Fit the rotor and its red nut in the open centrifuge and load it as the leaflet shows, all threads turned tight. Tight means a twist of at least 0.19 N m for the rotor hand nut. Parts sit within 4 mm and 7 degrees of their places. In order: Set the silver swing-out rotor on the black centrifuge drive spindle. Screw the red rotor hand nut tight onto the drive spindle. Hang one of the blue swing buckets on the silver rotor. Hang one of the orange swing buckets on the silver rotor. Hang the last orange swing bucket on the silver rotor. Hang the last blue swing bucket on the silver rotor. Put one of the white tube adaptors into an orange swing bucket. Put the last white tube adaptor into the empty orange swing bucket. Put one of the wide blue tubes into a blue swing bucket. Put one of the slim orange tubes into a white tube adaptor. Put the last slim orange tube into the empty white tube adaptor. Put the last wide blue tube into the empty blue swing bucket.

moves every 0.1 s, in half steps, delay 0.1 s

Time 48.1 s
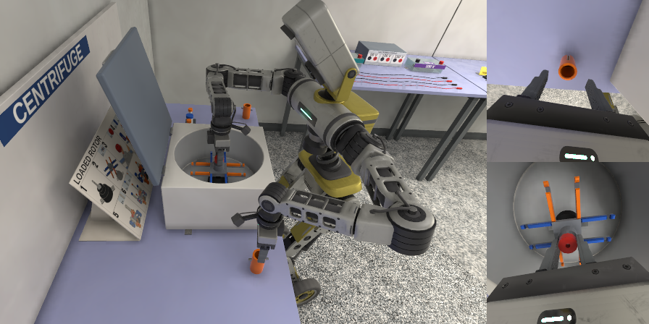C540 R494672446500600500508500400032e486624517 L531686366500600500507500600072e593613334

R498500500502608500500
R498500500500608500500
R498500500500608500500
R498500500500608500500
R498500500500608500500e500496502
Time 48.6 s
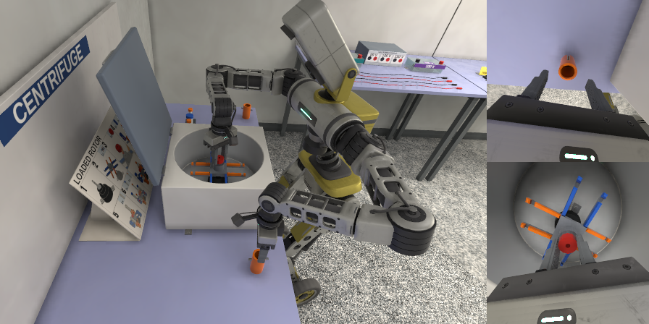C540 R494672445500600500421500439032e486625517 L531686366500600500507500600072e593613334

R498500500500608500500
R498500500500608500500
R498500500500608500500
R498500500500610500500
R498500500500610500500
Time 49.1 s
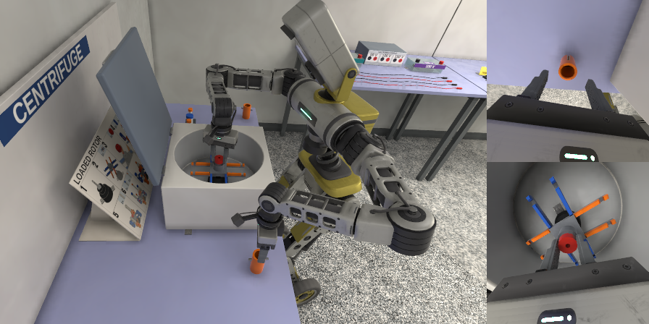C540 R494672445500600500405500533032e486625517 L531686366500600500507500600072e593613334

R498500500500608500500
R498500500500608500500
R498500500500608500500e500496502
R498500500500608500500
R498500500500608500500
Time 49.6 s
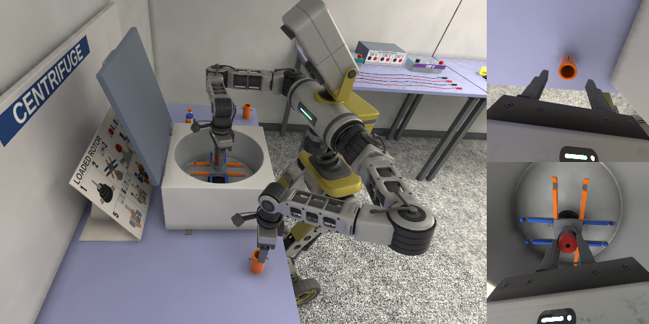C540 R494672446500600500476500597032e486625517 L531686366500600500507500600072e593613334

R498500500500606500500
R498500500500592500500
R498500500500574500500
R498500500500560500500
R498500500500548500500
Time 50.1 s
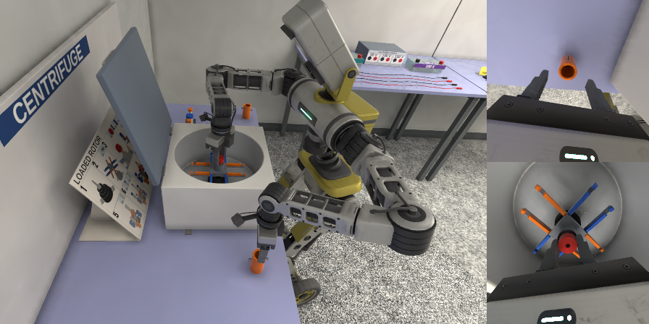C540 R494672446500600500557500582032e486625517 L531686366500600500507500600072e593613334

R498500500500530500500
hold
hold
R498500498498524500500
R498500498498544500500
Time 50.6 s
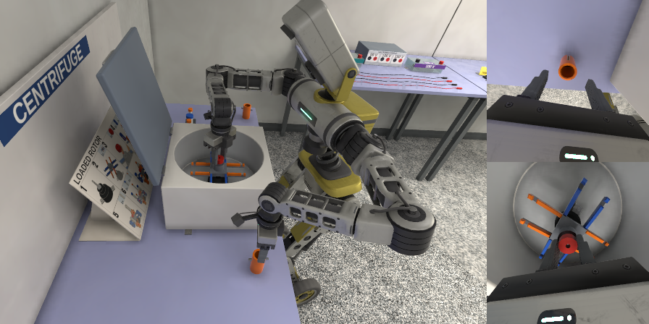C540 R494672446500600500570500571033e486625517 L531686366500600500507500600072e592613334

R500500498500552500500
R500500498500548500500
R498500498500530500500
hold
hold
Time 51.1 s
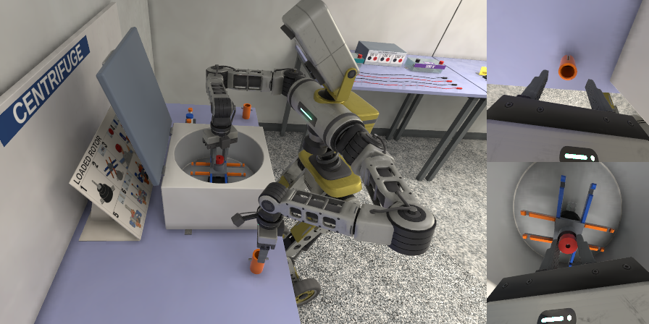C540 R494672446500600500588499547032e486626517 L531686366500600500507500600072e593613334

R500500500500500500500
hold
hold
hold
R500500500500500500511
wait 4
R500500500500482500500
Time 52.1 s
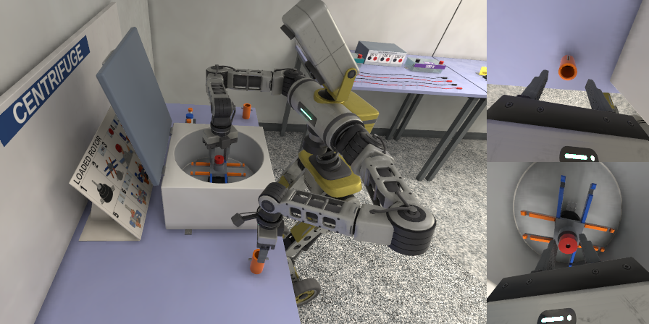C540 R494672446500600500588500547043e486626517 L531686366500600500507500600072e593613334

R498500498500454502500
R498500498500430502500
R500500500500414500500
R500500500500408500500
R500500500500406500500
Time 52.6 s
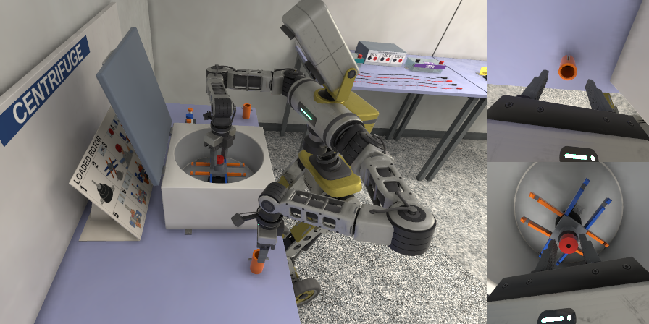C540 R494672446500600500557500582043e486626517 L531686366500600500507500600072e593613334

R500500500500406500500
R500500500500408500500
R500500500500408500500
R500500500500406500500
R500500500500406500500
